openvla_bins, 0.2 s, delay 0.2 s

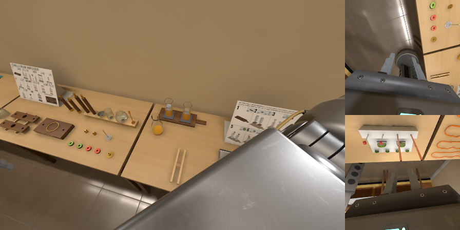R 735 267 534, 0 92 40, 100 0 0, 30. L -568 188 428, 0 63 78, 70 -55 45, 42. Base. Head -30 51. Camera 835, 0 -63 -78

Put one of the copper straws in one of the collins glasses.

128 128 128 128 128 128 70 128 128 128 128 128 128 97 128 128 128 128 128
